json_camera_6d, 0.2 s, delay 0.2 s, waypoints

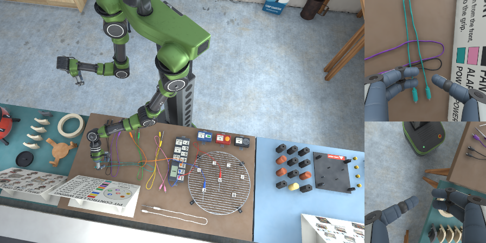R -704 -278 1633, 16 57 80, 24 77 -59, 23, tips 0 -20 130, 12 20 131, -12 19 130. L -497 276 1510, 18 63 76, -22 78 -59, 22, tips 0 20 130, 12 -19 131, -12 -19 131. Base. Camera 2389, 0 -41 -91
{"right": {"position": [-0.704, -0.278, 1.633], "rotation": [0.956, -0.293, 0.012, 0.243, 0.767, -0.594], "gripper": 0.023, "thumb": [0.000, -0.020, 0.130], "index": [0.012, 0.020, 0.131], "middle": [-0.012, 0.019, 0.130]}, "left": {"position": [-0.497, 0.276, 1.510], "rotation": [0.959, 0.058, -0.278, -0.218, 0.777, -0.590], "gripper": 0.022, "thumb": [0.000, 0.020, 0.130], "index": [0.012, -0.019, 0.131], "middle": [-0.012, -0.019, 0.131]}, "base": [0.000, 0.000, 0.000]}

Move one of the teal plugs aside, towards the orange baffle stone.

{"right": {"position": [-0.703, -0.279, 1.633], "rotation": [0.955, -0.296, 0.007, 0.243, 0.771, -0.589], "gripper": 0.023, "thumb": [0.000, -0.021, 0.129], "index": [0.012, 0.020, 0.131], "middle": [-0.012, 0.020, 0.130]}, "left": {"position": [-0.557, 0.256, 1.525], "rotation": [0.999, 0.030, -0.024, -0.037, 0.889, -0.456], "gripper": 0.023, "thumb": [0.000, 0.020, 0.130], "index": [0.012, -0.020, 0.131], "middle": [-0.012, -0.020, 0.130]}, "base": [0.000, 0.000, -0.001]}
